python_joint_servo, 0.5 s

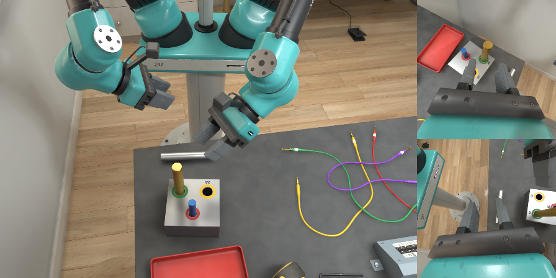R joints -9 34 97 35 64 64, 552 -78 214, -25 74 -63, 95 32 0, 35. L joints -12 40 95 58 26 -103, 674 23 186, 41 -70 -58, -87 -50 0, 40. Camera 1103 34 732, -63 -1 -77, -2 100 0
right.servo_j([-0.160, 0.601, 1.692, 0.606, 1.126, 1.113])
right.gripper.move(0.035)
left.servo_j([-0.202, 0.690, 1.650, 1.020, 0.447, -1.798])
left.gripper.move(0.040)

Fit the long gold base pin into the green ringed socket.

left.servo_j([-0.192, 0.649, 1.677, 0.992, 0.463, -1.775])
